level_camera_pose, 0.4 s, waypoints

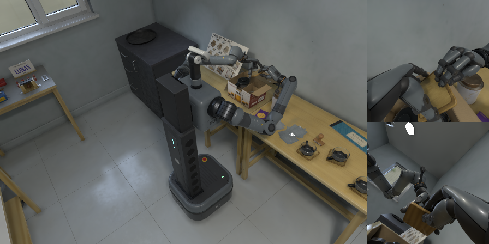R 419 1045 1506, -61 41 68, -28 -91 30, 2, tips 17 37 123, 24 56 124, 6 55 124, -14 43 56. L 394 1065 1544, 27 90 -34, -81 2 -58, 68, tips 16 12 122, 29 -101 125, 6 -44 67, -13 -41 59. Base. Camera 2055, -8 69 72, 99 11 0
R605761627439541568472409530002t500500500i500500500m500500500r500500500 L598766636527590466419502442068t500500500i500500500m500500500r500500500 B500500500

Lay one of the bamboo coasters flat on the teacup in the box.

R605761627439541568472409530003t500499500i500501500m500501500 L598766636527590466419502442053t500490503i499511502m500500497r500499498
